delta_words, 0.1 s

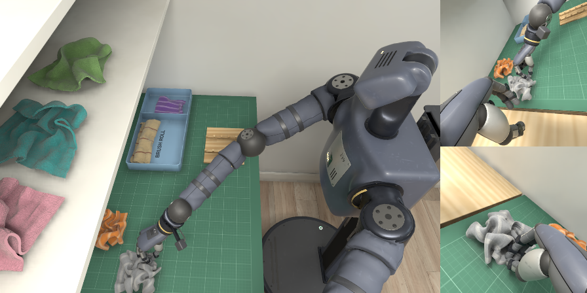R -225 1040 365, -5 98 -19, -95 -10 -28, 0, tips 16 43 123, 23 52 124, 6 54 124, -10 43 56, -22 42 51. L -171 913 154, 6 98 19, 49 14 -86, 29, tips 15 -25 124, 23 -69 125, 7 -70 125, -10 -40 66, -22 -39 59. Base. Camera 1840, 0 78 63, 100 0 0

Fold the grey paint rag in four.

R right 1 up 5t500501500i500499500m500498499r500499501l501499501 L right 0 open 1t500500500r500500500l500500500 B500500500
